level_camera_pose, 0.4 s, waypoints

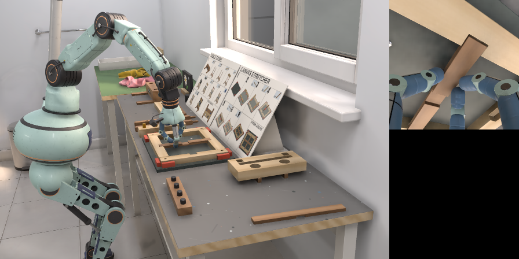R -102 547 1488, 1 99 16, -26 -15 95, 18, tips 0 -23 146, 8 11 142, -9 11 142. Base. Camera 585, -1 32 95, 100 5 0
R475637622501599516474485595018t500500500i500500500m500500500 B500500500

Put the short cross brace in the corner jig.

R475637622501599516474485595042t500492501i517506504m484506504
